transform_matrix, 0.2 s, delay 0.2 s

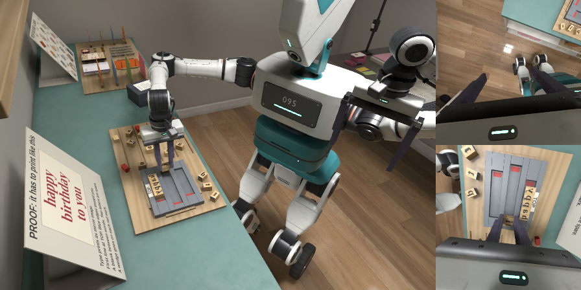R 456 -262 76, -1 0 -100, 90 -44 -1, 29. L 280 265 335, 0 0 -100, 0 -100 0, 128. Base. Camera 928 330 779, -61 -48 -63, -64 76 5
right matrix: 0.442 0.897 -0.006 0.456 0.897 -0.442 0.001 -0.262 -0.002 -0.005 -1.000 0.076; gripper: 0.029
left matrix: 1.000 0.000 0.002 0.280 0.000 -1.000 -0.001 0.265 0.002 0.001 -1.000 0.335; gripper: 0.128
base: 0.000 0.000 0.000

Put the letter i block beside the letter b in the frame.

right matrix: 0.443 0.896 -0.005 0.456 0.896 -0.443 0.002 -0.262 -0.001 -0.005 -1.000 0.071; gripper: 0.000
